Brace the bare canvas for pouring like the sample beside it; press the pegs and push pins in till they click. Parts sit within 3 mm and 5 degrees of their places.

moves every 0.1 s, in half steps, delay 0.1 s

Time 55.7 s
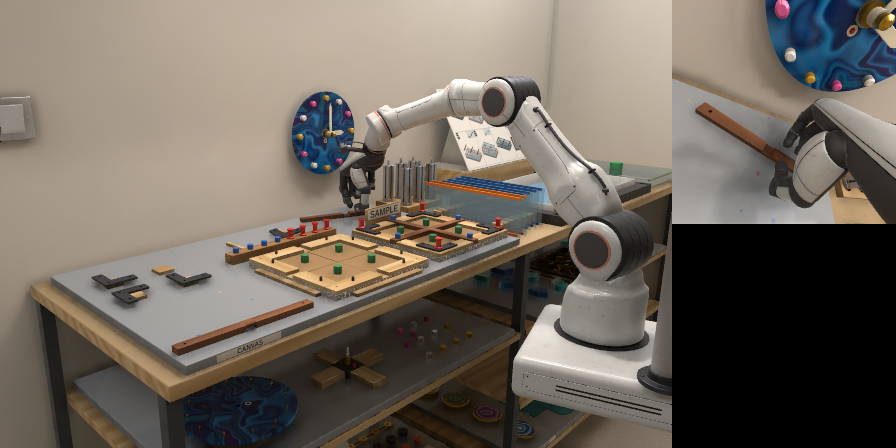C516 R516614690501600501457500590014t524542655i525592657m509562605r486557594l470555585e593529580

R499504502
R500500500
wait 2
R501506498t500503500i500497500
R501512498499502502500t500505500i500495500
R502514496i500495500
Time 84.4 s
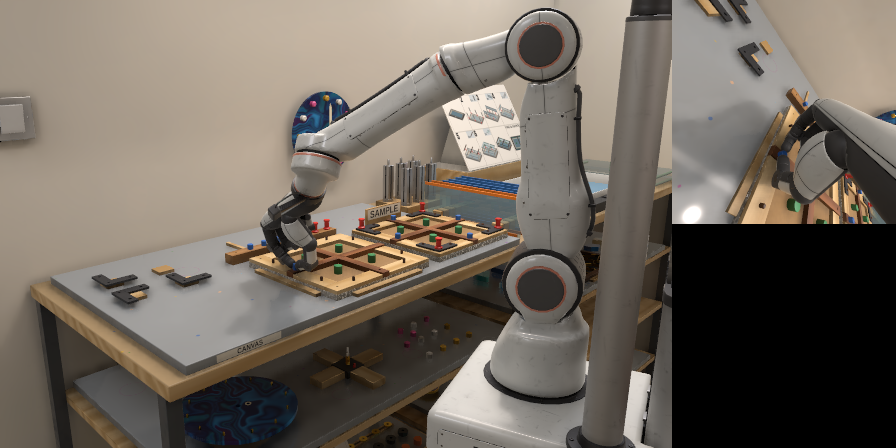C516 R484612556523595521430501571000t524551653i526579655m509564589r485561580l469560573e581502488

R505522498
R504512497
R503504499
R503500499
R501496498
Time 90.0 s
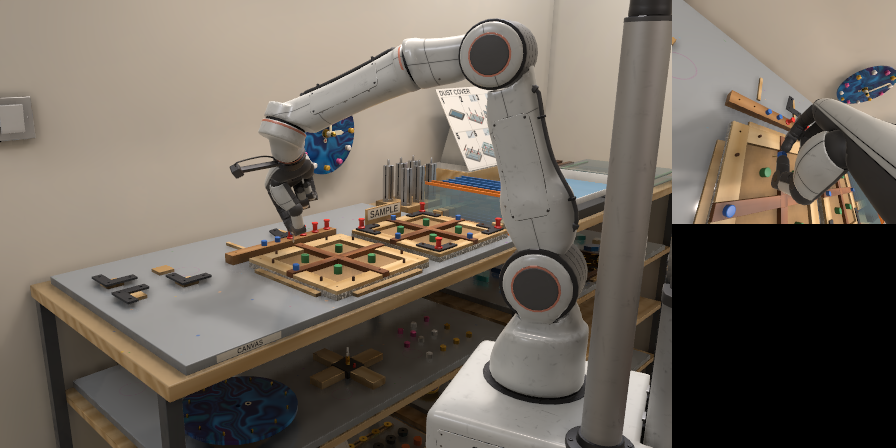C516 R488599576527596507476499597000t525551654i526579656m509564589r486561580l469560572e571504493

R612502442497554496500t501511496i502490496
R611506444496552496500
R608510445496550496500
R599514449496546494500
R585518456496540494500
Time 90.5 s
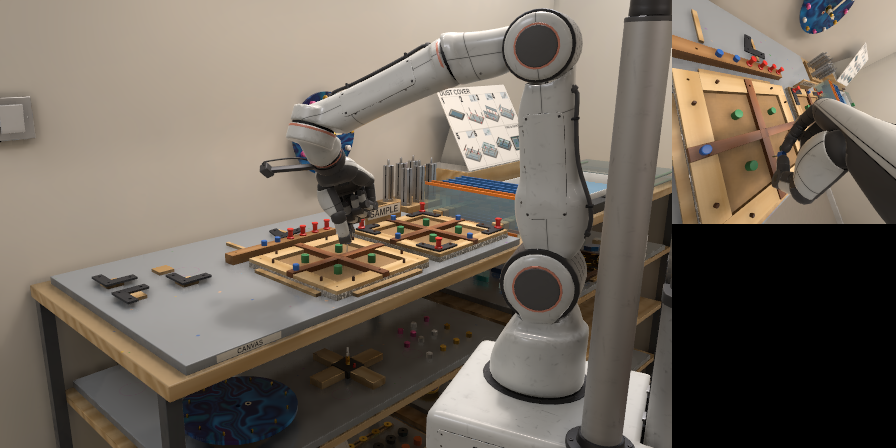C516 R517601560527596493523501597000t524551654i526579657m509564589r486561580l469560572e584502486

R557520471497528496500
R536522482497516496500
R517514493497508496500
Rt502507497i501493496
R500500500t501504498i500495497m500500499r500501499
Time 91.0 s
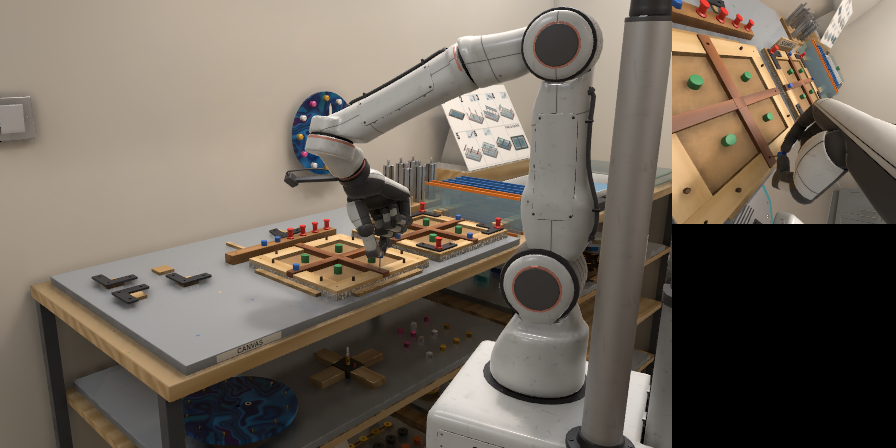C516 R528605554526596487541501591000t524551654i526579657m509564589r486561580l469560572e586502485

hold
hold
R500502500i501496498
R500504500
R500506500501500503500
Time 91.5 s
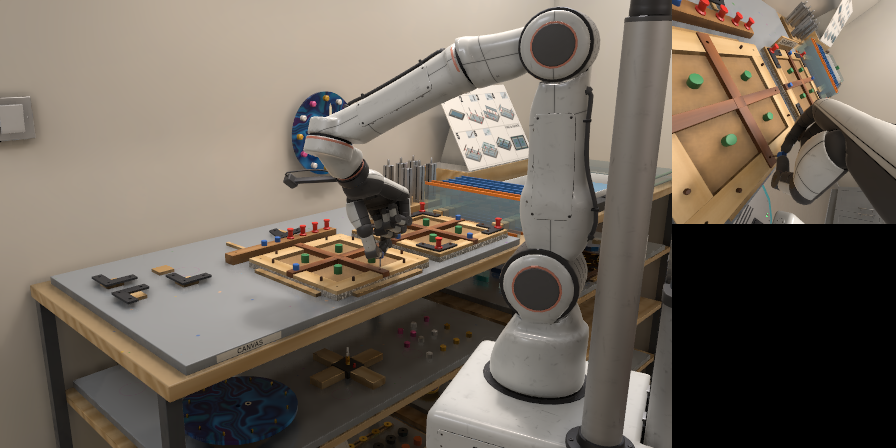C516 R528605554527595487541501591000t525550654i526580657m509564588r486561579l469560572e586502486

R500504500
R502504501500500500500
R503506499
R503510499
R500512500
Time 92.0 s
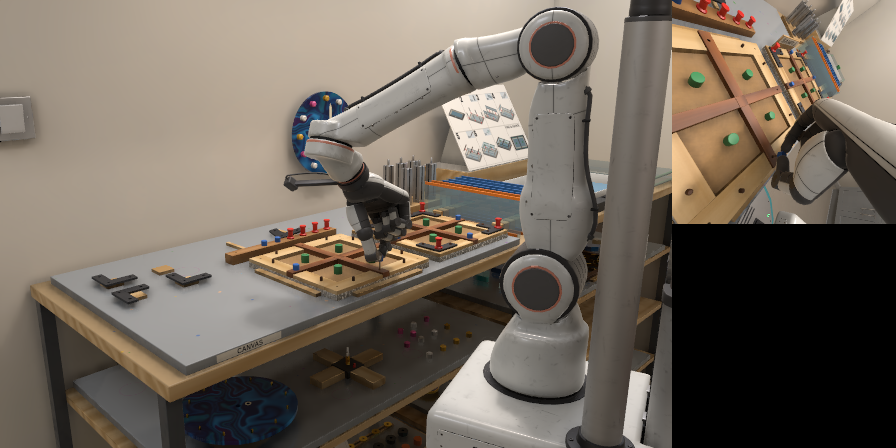C516 R528607554526596487541501591000t525550654i526580657m509564588r486561579l469560572e585502486

R500508500
hold
Ri501495498m500500501
Rt501506498i501494497
Rt501509496i501491495r499500501l501500501
R502506501t503516493i503485492m500500502r500499502l501499502
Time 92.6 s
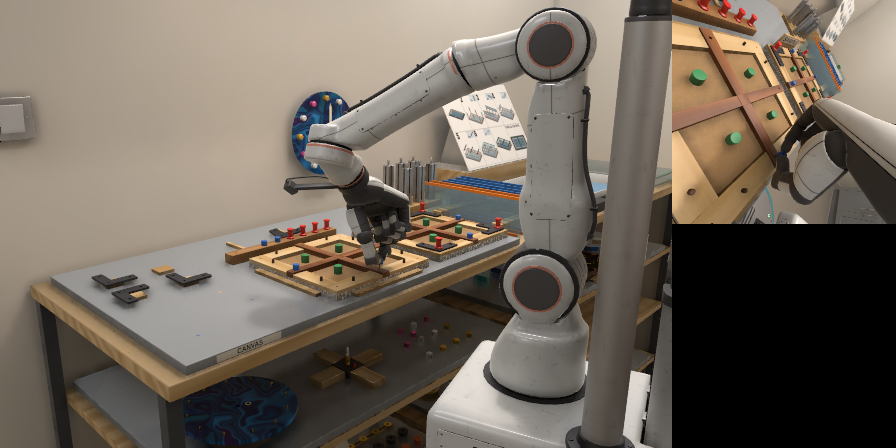C516 R528608554526596487541501591000t525551654i526580656m509564589r486561579l469560572e585502486

R502510501t504524488i505478487r500499501l501499501
R501512498t504524488i505477486m500500501
R501514498t504524487i504476485m500500499r500501499
R501516498l500501499
R502518496r499501499
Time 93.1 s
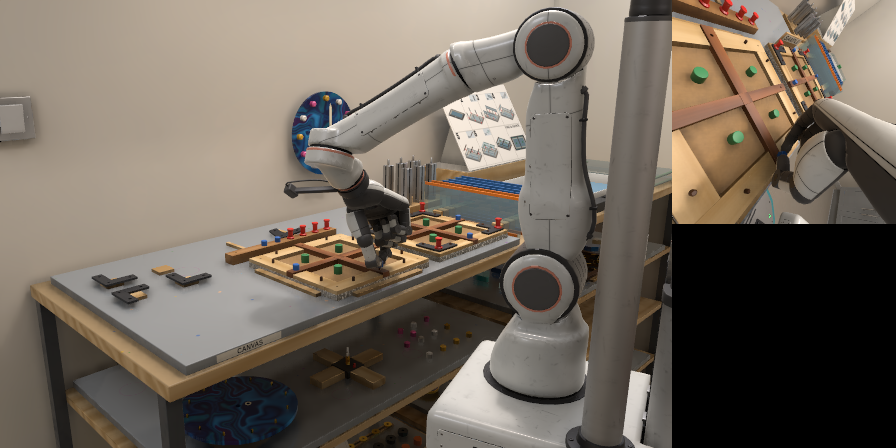C516 R528611554526596487541501591000t524552654i526580656m509564590r486561580l469559573e584502487

R503522495
R503524495
R503526495
R503528495
R502526496
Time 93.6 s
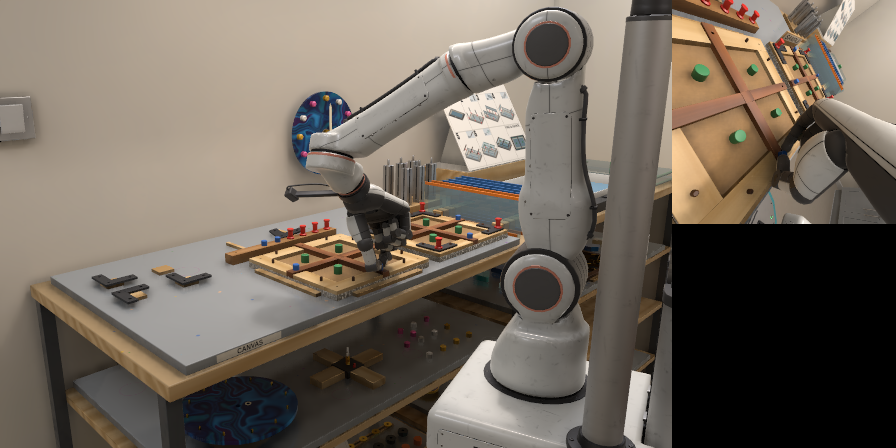C516 R528612554525596488541501591000t524552653i526580655m509564589r485561580l468560572e584502487

R502520496
R501512498
R501504498
R500498500
R500496500
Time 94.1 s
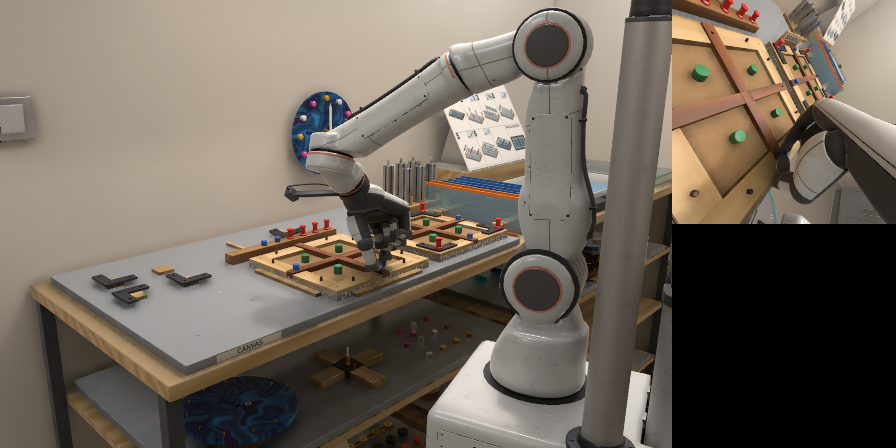C516 R528612554526596487541501591000t525552654i526580656m509564589r485561580l468560572e584502487

hold
hold
hold
Rt502513494i503487493
R502500501t500500499i500499500
Rt500499500i500501500
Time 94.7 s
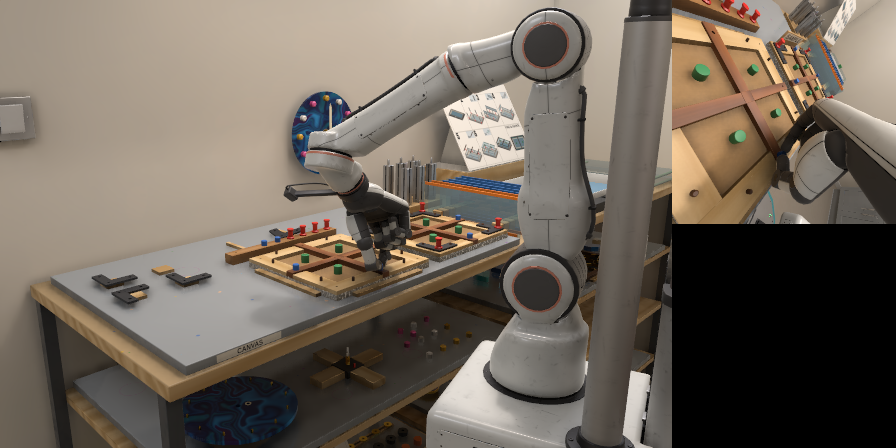C516 R528612554526596487541501591000t525551654i527579657m509564589r485561580l468560572e584502487

R502498501t500498500i499502500
R501492498t500498500i499502500
R499482502t500498500i499503500
R486474511500492500500t500494500i499508499m500499506r500497504l501497503
R469472522500484500500t500496500i499507499m500499508r500498504l500498504
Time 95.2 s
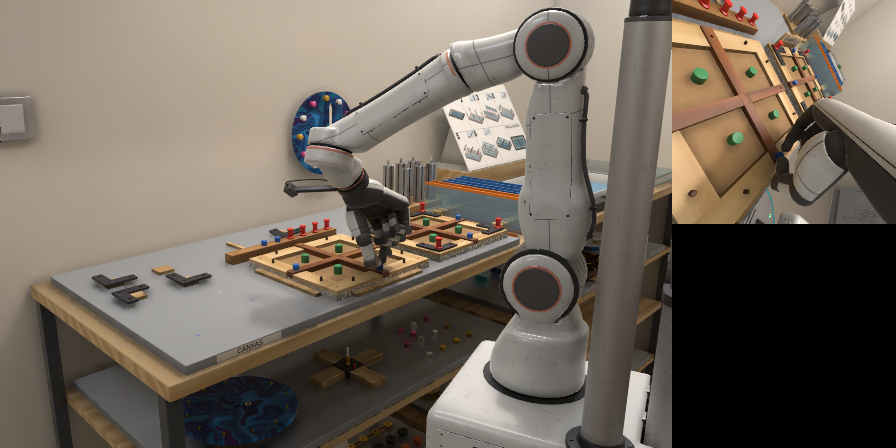C516 R527608555526596488539501592005t524547654i525584657m509564590r485561580l469559573e584502486

R445474537500472500500m500500508r500497510l501497508
R424476553500460500500i500501500m500500508l501499505
R410480562502452501500m500499507r500500505
R404486566502450501500m500498506r500500503l501500502
R400490568502448501500m500500503r500500503l501500502
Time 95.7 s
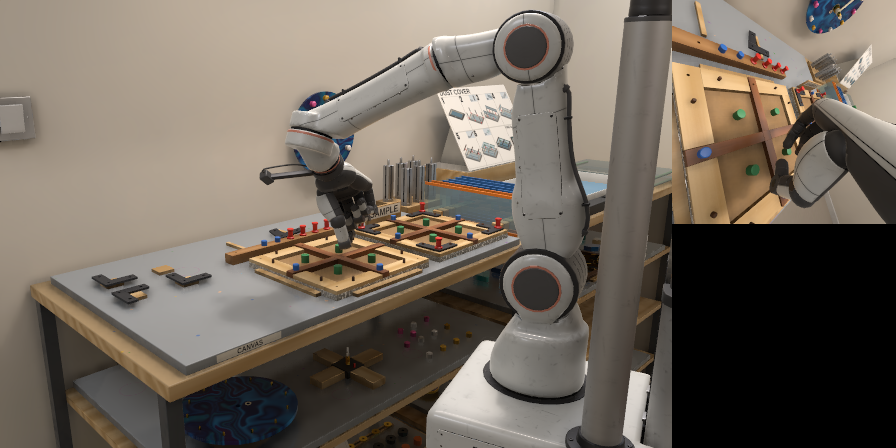C516 R506602569531595497503502600010t524544654i525589656m509562603r486558590l469556580e575503491

R400494570503446504500m500500502l501500502
R400498568503446504500r500500502l500500503
R400502568503446504500r500499502
R402508569504446506500l501500502
R408512568504450506500l501499501
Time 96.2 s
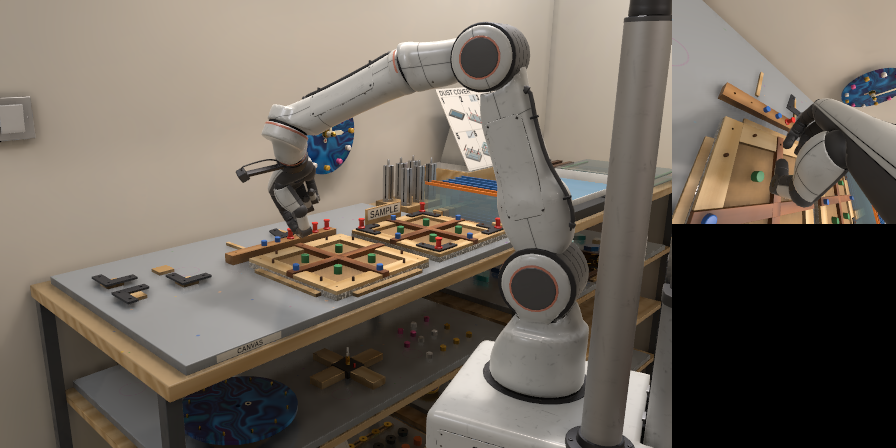C516 R479603589529595512454502589010t524544654i525589656m509561605r486557594l469556584e562507501

R417520561504454506500
R430526550502462505500
R456528534502474505500
R478526518502486505500
R495516506
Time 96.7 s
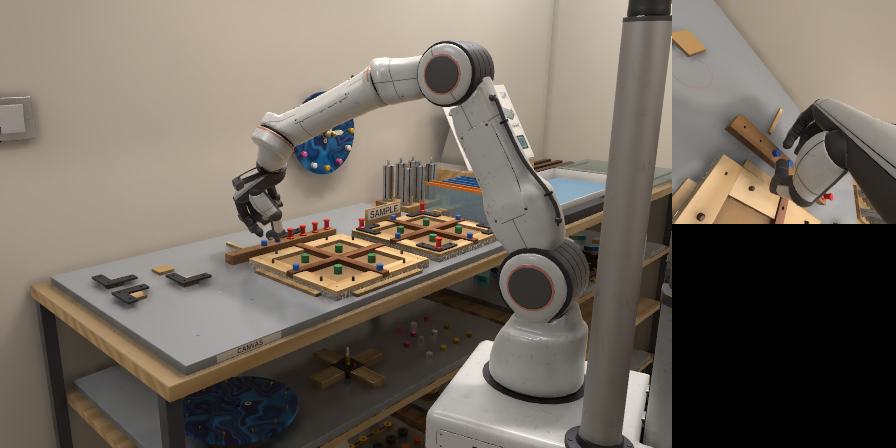C516 R462610601524595521430502572010t524544654i525589656m509561605r486557594l470555585e553513510

R500506500
hold
R501498498501500503500
hold
R502498501
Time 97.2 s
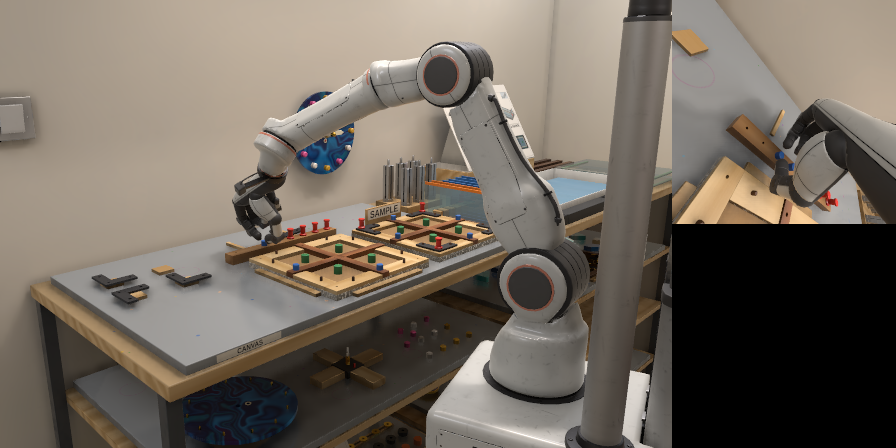C516 R462610601522595521430500571010t524544654i525589656m509561605r486557594l470555585e553513510

hold
hold
R501502498t500505500i500495500
R501506498
R503508499
R503508499t500502500i501495500
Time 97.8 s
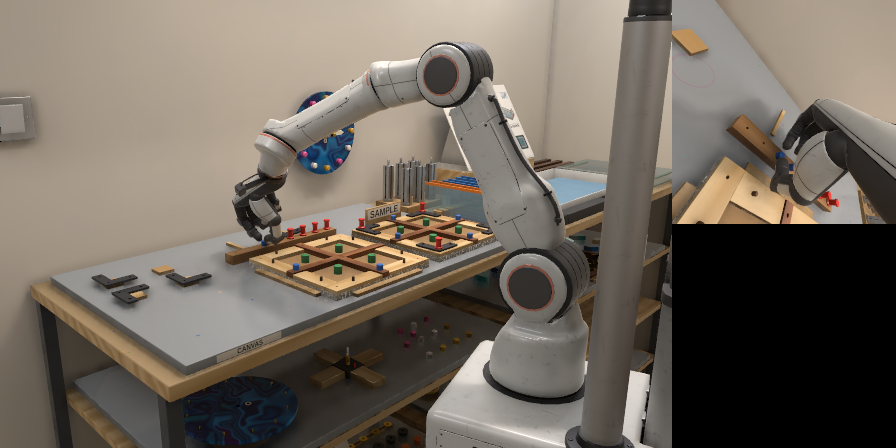C516 R462612601522595521430500571004t524549654i525586657m509561605r486557594l470555585e553513510

Ri501495500
Rt500502500i501495500
Rt500498500i500499500
Rt500502499i500497498m500500499r500501498l500500499
R503502499t501507497i501493496m500500496r500500496l501500496
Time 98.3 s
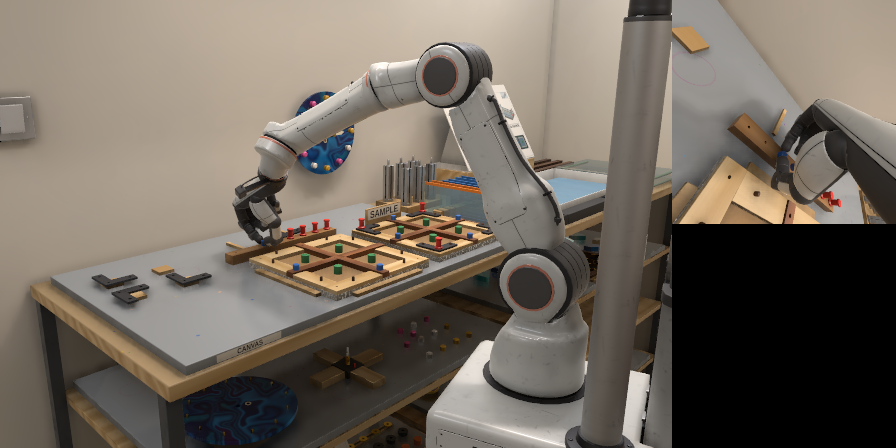C516 R462612601521595521430500571001t524549654i526581657m509561605r486557594l470555585e553513510

R503500499t501511495i501491495m500500495r500500496l501501496
R502490501t501506498i501495498m500500495r500500496l502501496
R500480500t501504499i501497499m500500495r500500496l501501496
R501472498m500500496r500500496
R505468498m500500496r500501496l500501497
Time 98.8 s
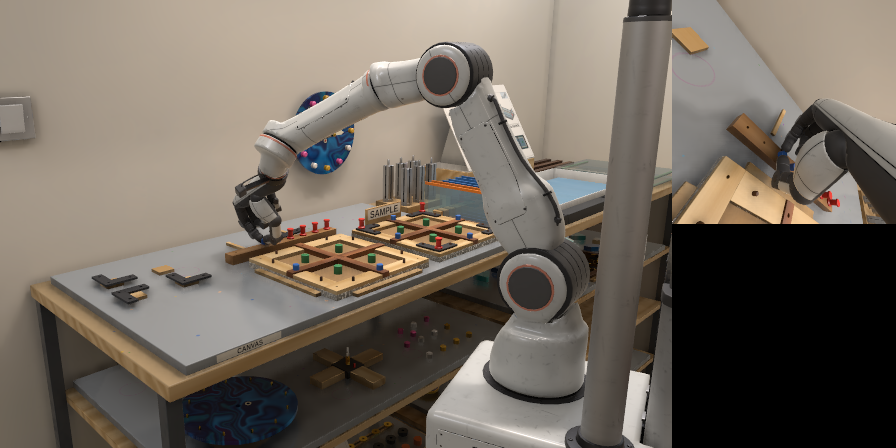C516 R462610601522595521430500571000t525551654i526580656m509562598r486557588l470556579e553513510

R518464500m500500496r500501496l500501497
R537466498
R566472498m500500496r500501496l500501497
R593476498498500499500
R612482496i500496498m500501497r500501497l500501498
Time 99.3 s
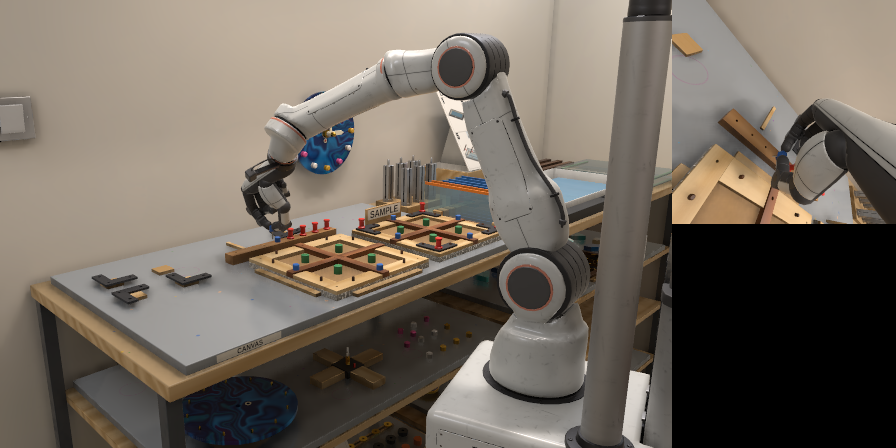C516 R473602601521595522430500571000t525551654i526580656m509562592r486558582l469558574e564507504

R616488496m500502498r499502498l500501498
R619494495t500506498i500495498
R619496495t501507497i501494497r499502499
R619500495t501508497i501493497r500502499
R617504494497502496500t501509496i501491496
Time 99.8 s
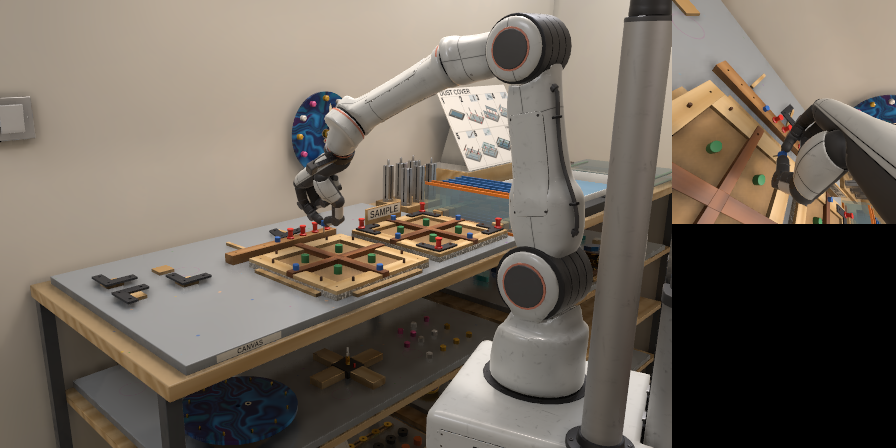C516 R504600599521595521430500571000t525551654i526580656m509564589r485560580l469559572e582502491

R603510496t501510496i502490496
R587514497
R562518498499500497500t501511495i502490495
R534518499
R515512501t501509496i501491496m500501499
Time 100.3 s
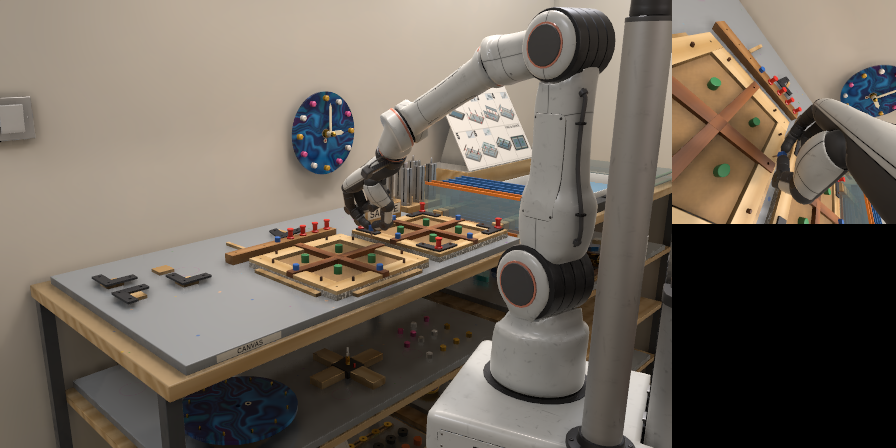C516 R527604598522595520430501571000t524551654i526580656m509564589r486561579l469559572e588502483

R504504500t501506498i501494498
Rt501505498i501496498
hold
Rt501505498
R498502499499500497500
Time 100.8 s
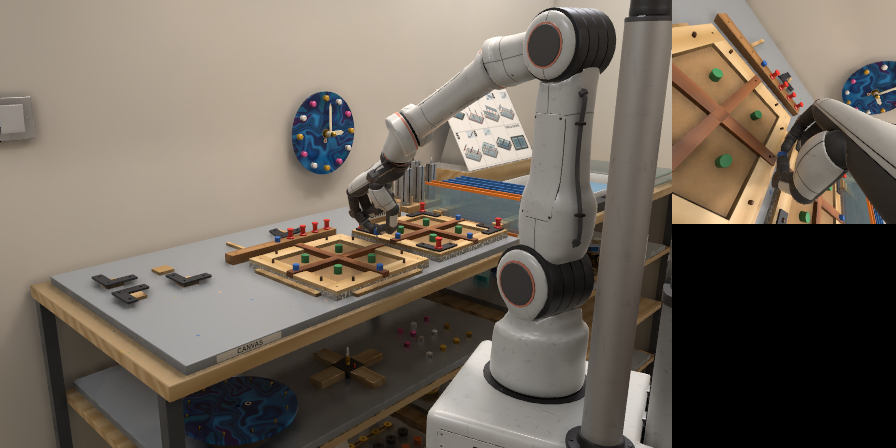C516 R528605598522595520430501571000t524551654i526580657m509565589r486561579l469559572e588502483

R498504499498502495500
R498504499
R500504500
R503506499
R502506501
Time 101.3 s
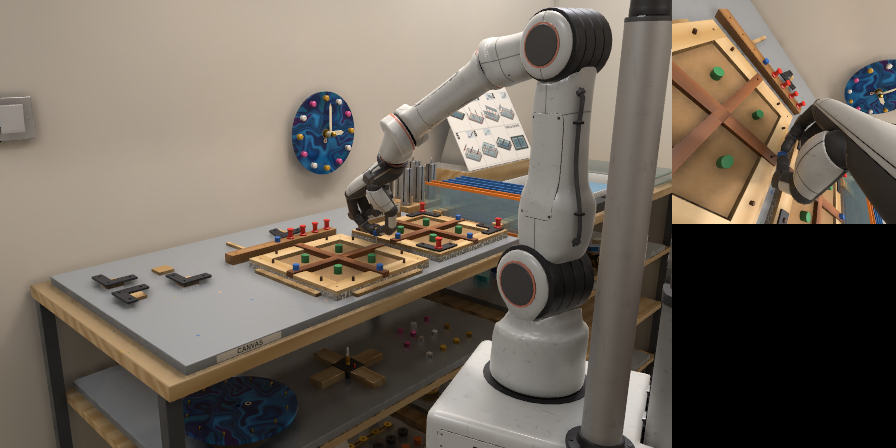C516 R528606598525595519431504572000t524551654i526580657m509565589r486561579l469559572e587502484

R500508500
R500510500
R501508498
hold
Ri501495498
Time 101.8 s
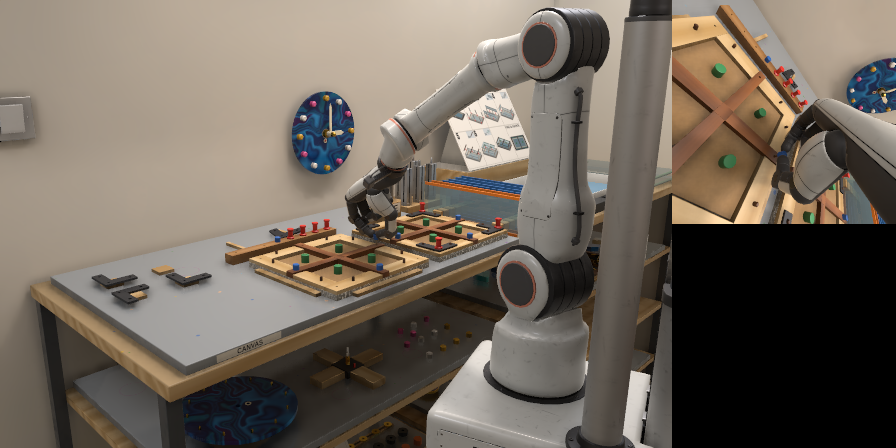C516 R528608598525595519431504572000t524551654i526580657m509565589r486561579l469559572e587502485

Rt501507497i501493497
Rt501510496i501491496m500499501l501500501
R502506501t503516492i503485492m500499502r500500501l501500502
R502510501t504524488i505478487l501500501
R503514499t504524487i505477486
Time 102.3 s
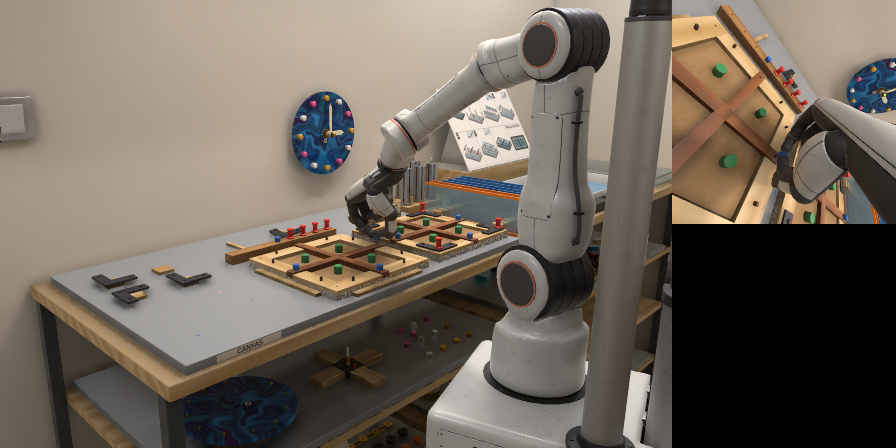C516 R528609598525595519430503572000t524552654i527580657m509564590r486561580l469559573e587502486

R501518498t504524487i504476485m500500499r499500499
R503516499l500500499
R504518500
R505524498
R505528498
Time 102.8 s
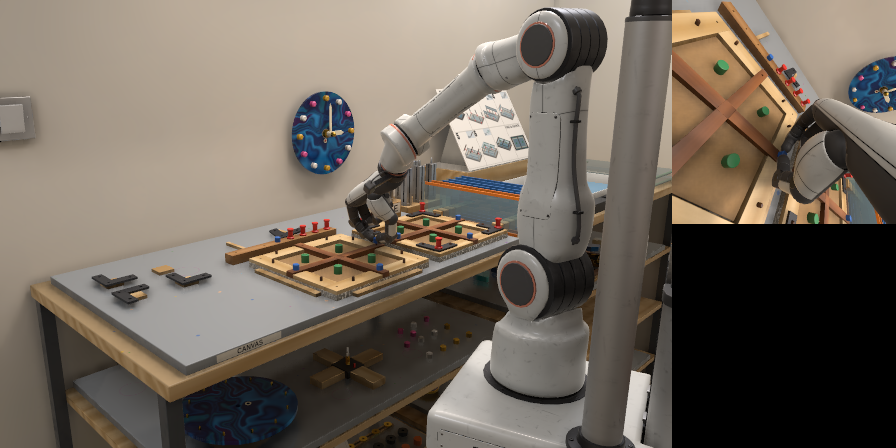C516 R528611598524595520430503572000t524552654i526580656m509564589r485561580l469559572e586502487

R504526500
R505526498
hold
R504520497
R504512497
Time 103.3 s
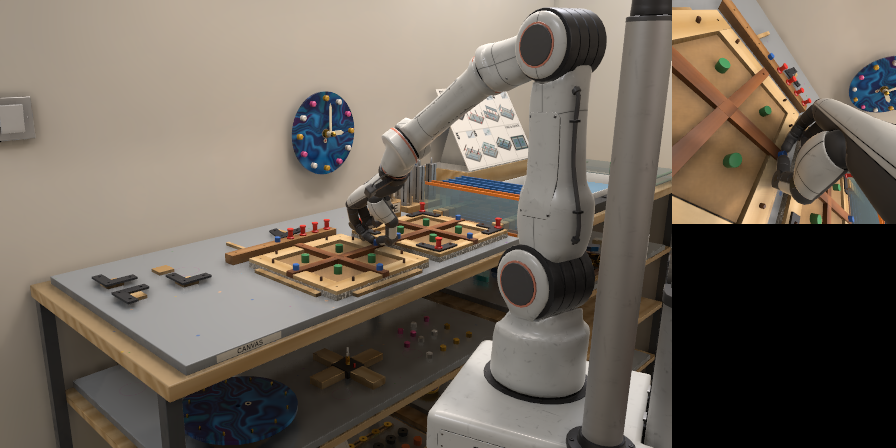C516 R528612598524595520430502572000t524551653i526579655m509564589r485561580l469559572e586502487

R501504498
R501498498
R501496498
R500496500
hold
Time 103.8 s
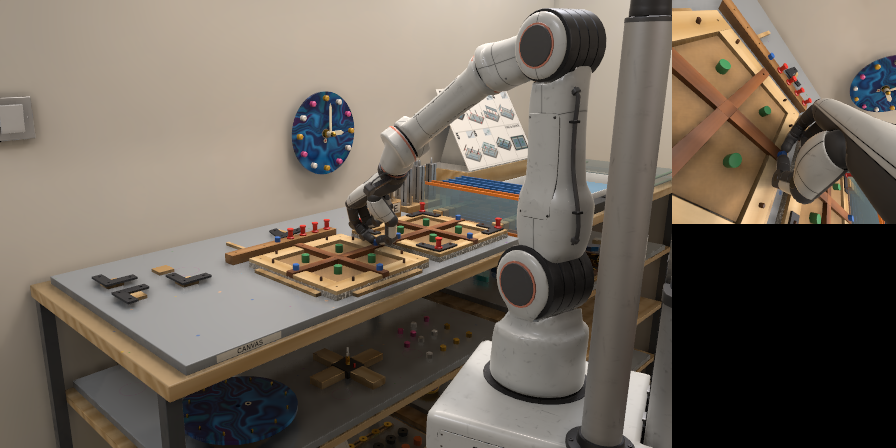C516 R528612598525595519431504572000t524552654i526580657m509564589r485561580l469559572e586502486

hold
Rt502513494i503487493
R500498500t500500499i500499500
Rt500499500i500501500
R501498498t500498500i499502500
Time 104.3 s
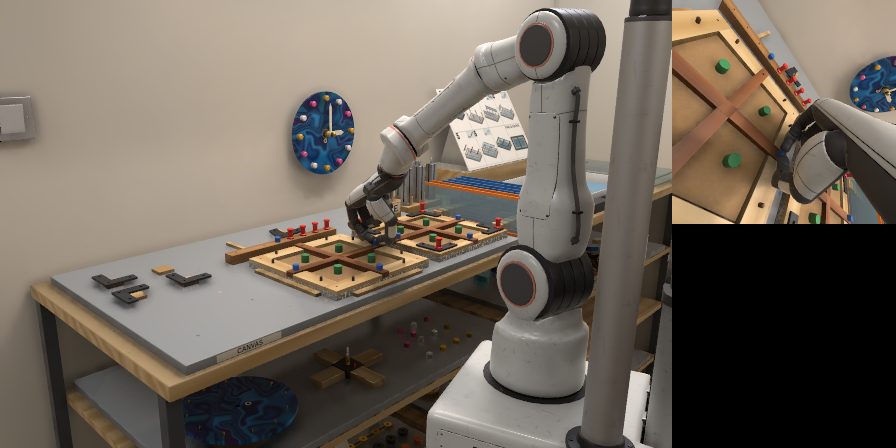C516 R528611598525595519431504572000t524550654i526580657m509564589r485561580l469559572e586502486

R503492499t500498500i499502500
R498482499i499502499
R483470503t500494500i499508499m500499506r500499502l501498504
R462462505t500496500i499507499m500498510r500497509
R427466512m500497511r500499507l501497509
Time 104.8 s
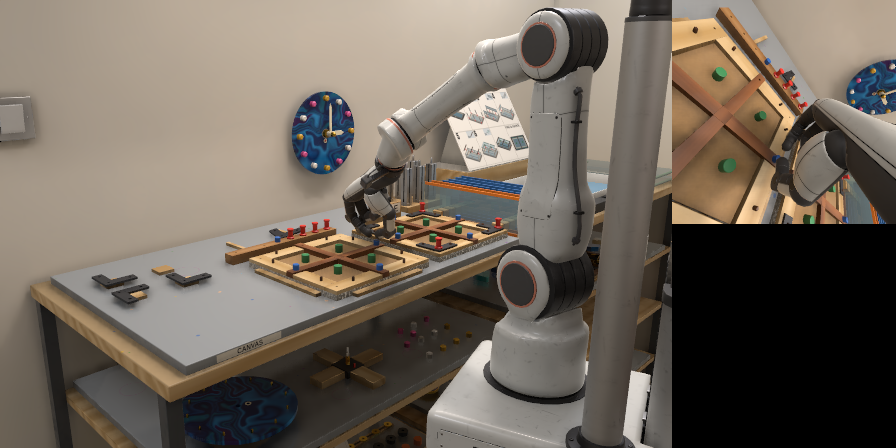C516 R524606599525595519431503572008t524545654i525588656m509562595r485559583l469557575e586502486

R397474517501500503500i500501500m500500509r500499504
R378486519m499501506r500500503l500500505
R372492518501498503500m500500503r500500503l501500503
R371502520503498504500m500500502r500500503
R376512520r500500503l501500502
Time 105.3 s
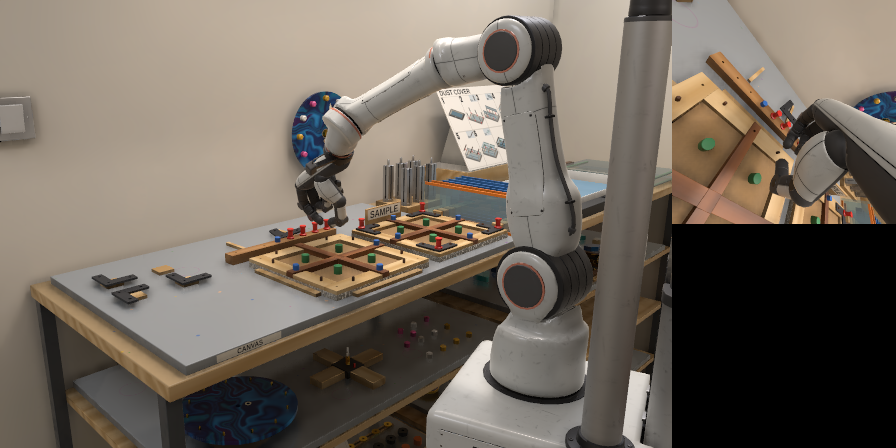C516 R492602604524595520430503572009t524545654i525589656m509561604r485559590l469556583e571505501

R385522518m500501501l501500502
R402530516503498504500r500499502
R436532510r500499502
R469530504
R490518502502500505500
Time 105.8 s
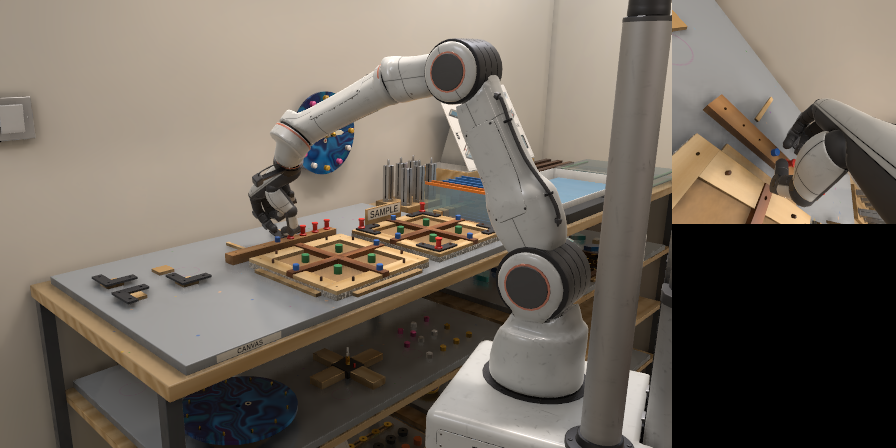C516 R470609608523595521430502571009t524545654i525589656m509562605r486557593l470556585e556512511

hold
hold
hold
hold
hold
R503496499
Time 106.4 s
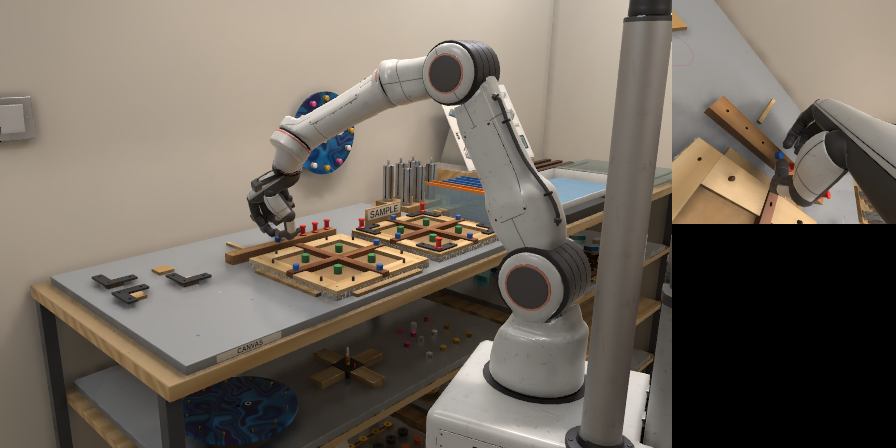C516 R469611608522595521430500571009t524545654i525589656m509562605r486557593l470556585e556512511

hold
hold
hold
R503504499t500505500i500495500
R503506499
R500508500
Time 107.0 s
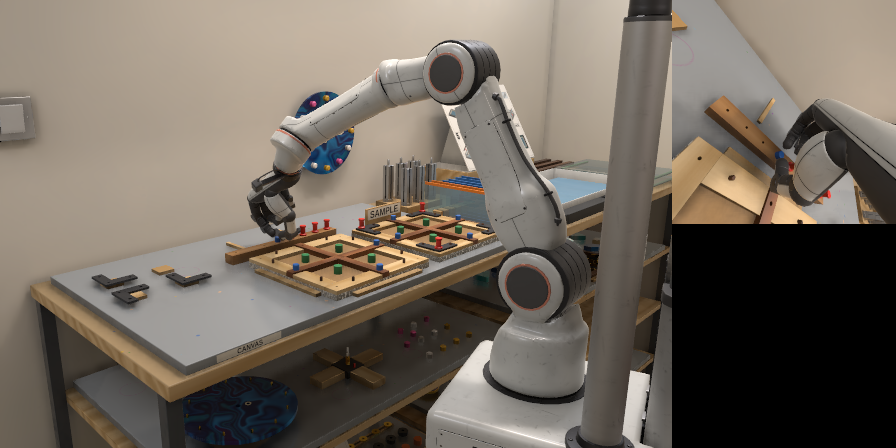C516 R470611608522595521430500571004t524548654i525586656m509562605r486557593l470556585e556512512

R500508500t500502500i501495500
Rt500502500i501495500
hold
Rt500498500i499500500
Rt500502498i500497498m500500499r500500499l500500498
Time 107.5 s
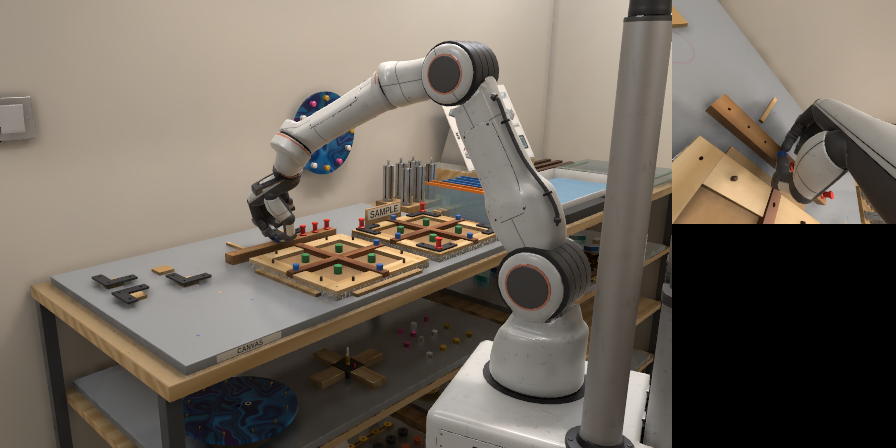C516 R469612608521595521430500571001t524550655i526582657m509562605r486557593l470556585e555512512

Rt501507496i501493496m500500495r500500496l500500496
Rt501511495i502490495l501500496
R501490498m500500495r500500496l501501496
R501480498t501507498i501494498m500500496r500500496l501501496
R500470500t501503499i501497499m500500496r500501496
